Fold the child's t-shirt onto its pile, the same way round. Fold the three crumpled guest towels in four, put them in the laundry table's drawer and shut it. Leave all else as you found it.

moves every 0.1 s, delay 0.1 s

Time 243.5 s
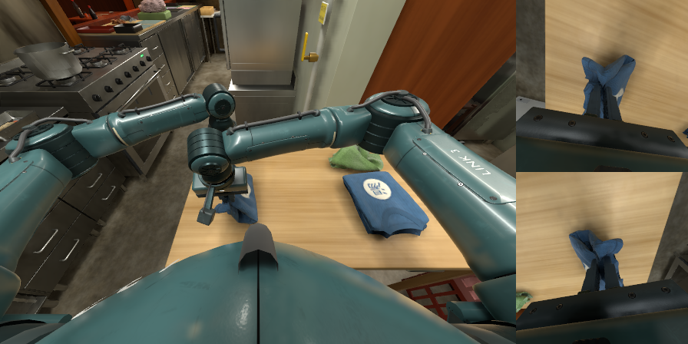C549 R483603312500597522400502491010e558545311 L481604336500600493600501510007e416556303 E500549

R506493503 L506494503
L503496502
R501499500
hold
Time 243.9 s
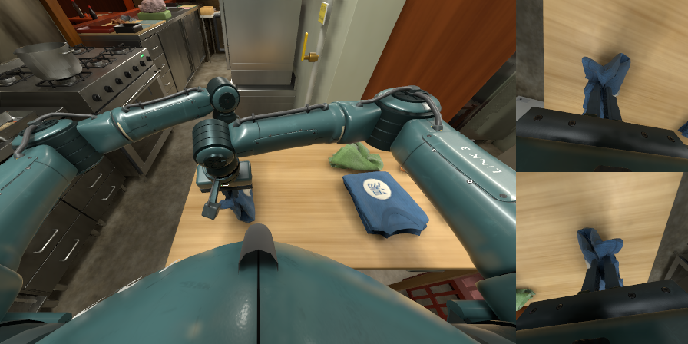C549 R485602313500597522400502491010e559544311 L483602337500600493600501510007e418555304 E500549

hold
L500500500
R500495500e500494500 L500495500e500492500
R500488500e500486500 L500488500e500485500
R500481500e500480500 L500481500e500479500
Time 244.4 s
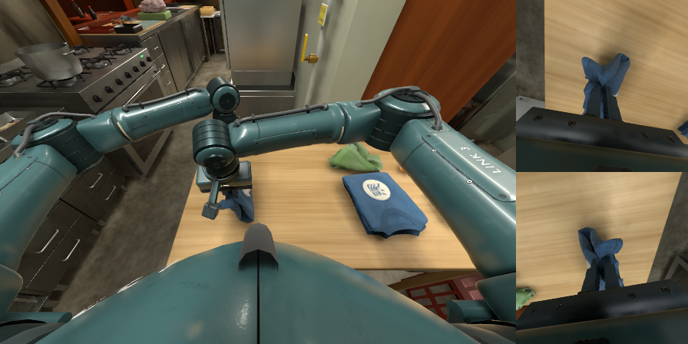C549 R485602313500597522400502491010e559544311 L483602337500600493600501510007e418554304 E500549

R500476500e500477500 L500476499e500477500
R500471500e500474500 L500471500e500474501
R500475499e500477500 L500475500e501478501
R500479500e500480500 L500480500e500481500
